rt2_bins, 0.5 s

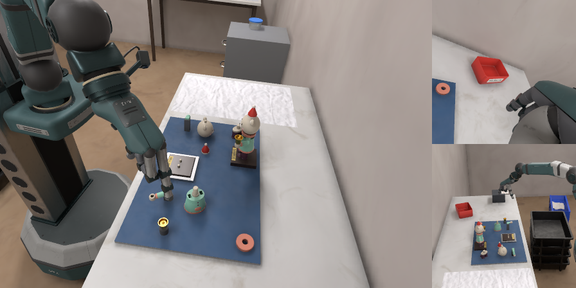R 578 -347 222, 0 -1 -100, 82 -57 0, 72, tips 15 -12 123, 16 105 124, 6 44 76. Camera 733 -616 554, -12 74 -66, 97 23 7

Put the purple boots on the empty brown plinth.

0 133 144 130 119 153 169 94 128 137 129 127 119 128 128 128 128
